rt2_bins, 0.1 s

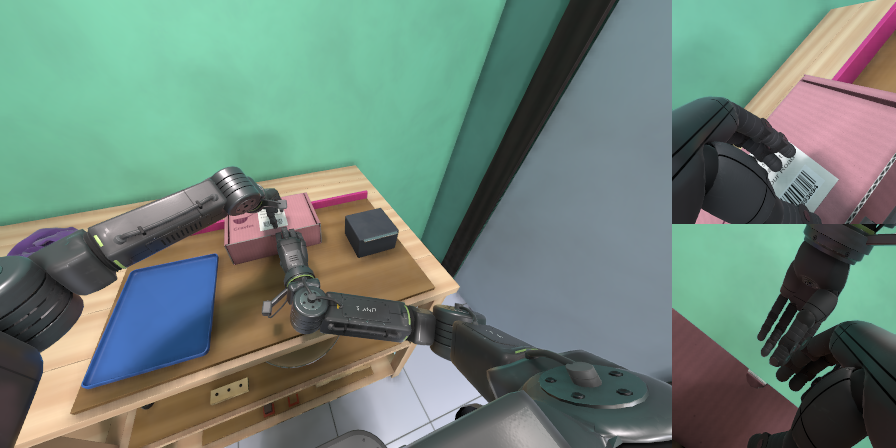R 555 -36 83, 81 2 -58, 58 -1 81, 45, tips 13 13 105, 17 70 105, 3 71 105, -11 65 103, -23 68 92. L 632 -37 125, 10 -12 -99, -93 34 -13, 44, tips 12 -12 107, 19 -69 108, 3 -68 109, -12 -67 106, -27 -68 94. Base. Camera 134 -28 525, 70 -25 -67, -33 -94 0

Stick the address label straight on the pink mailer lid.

0 121 112 139 132 131 133 22 128 124 128 127 133 128 127 132 128 128 132 128 128 131 126 126 147 135 128 128 128 0 128 128 128 128 128 128 128 128 128 128 128 128 128 128 128 128 128 128
